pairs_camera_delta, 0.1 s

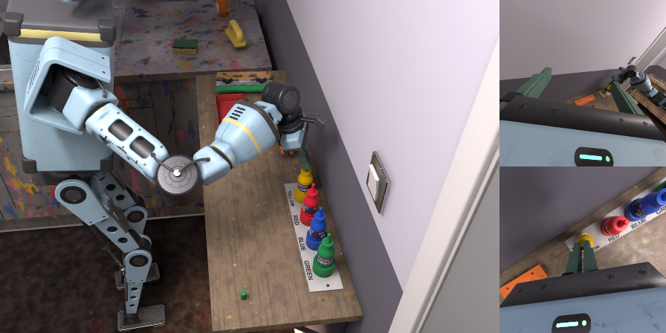R 146 -8 1285, 35 74 57, -22 66 -72, 6. L -73 -601 1525, 83 45 -33, -53 46 -71, 110. Base. Camera 1898, 0 -74 -68

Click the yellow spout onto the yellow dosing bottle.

R: position x=+0 y=-4 z=-2 rotation rx=-0.3 ry=+0.0 rz=+0.0 grip=-6 | L: position x=-1 y=-1 z=-1 rotation rx=+0.0 ry=+0.1 rz=-0.1 | base forward=+0 left=+0 turn_left=+0.0
